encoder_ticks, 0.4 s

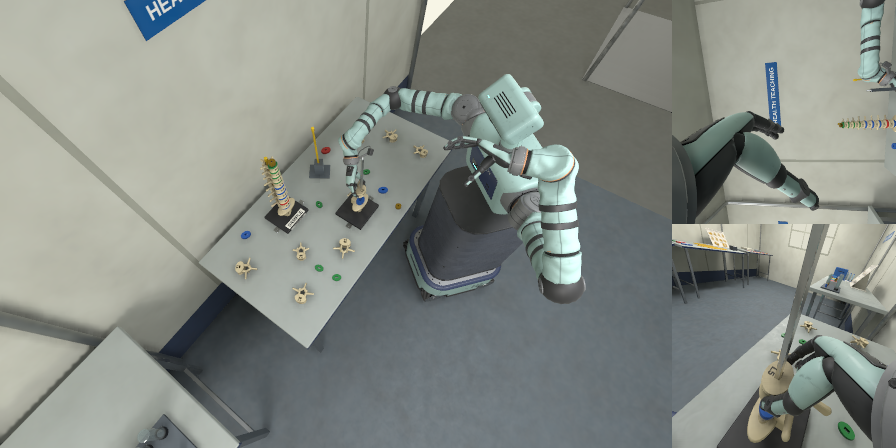R joints 66 61 -52 91 128 -66 16, 533 -133 876, -39 36 -85, 71 70 -3, 31, tips 12 10 104, 13 67 105, 5 38 53. L joints 119 88 -30 119 122 -85 23, 382 161 1367, 83 -5 -56, -23 88 -42, 81, tips 13 10 103, 18 -89 104, 3 -90 105. Torso joints 179. Base. Camera 770 598 2056, -8 -46 -89, -97 24 -4
2803,2738,1451,3087,3507,1301,2234,31,12,10,104,13,67,105,5,38,53,3402,3044,1712,3397,3433,1080,2306,81,13,10,103,18,-89,104,3,-90,105,179,0,0,2048

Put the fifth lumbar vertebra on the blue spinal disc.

2749,2697,1447,3051,3467,1335,2174,15,14,27,102,15,50,103,5,38,52,3402,3044,1712,3398,3433,1080,2306,81,13,10,103,18,-89,104,3,-90,105,179,0,0,2048
